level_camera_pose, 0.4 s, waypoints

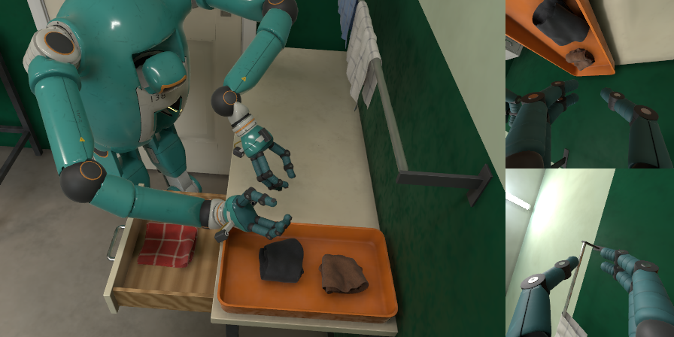R 78 693 538, 63 -64 -45, 53 77 -36, 32, tips 0 -25 145, 12 24 146, -12 24 146. L 113 781 711, 63 61 -48, 53 10 84, 32, tips 0 25 146, 12 -24 146, -12 -24 147. Base. Camera 1760, 3 72 69, 100 -4 0
R519673385563436455553577464032t500500500i500500500m500500500 L528695428563561452553510584032t500500500i500500500m500500500 B500500500

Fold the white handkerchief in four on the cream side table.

R519673385563437455553577465032 L528695428563561453553510584032t500499500i500501500 B455479636
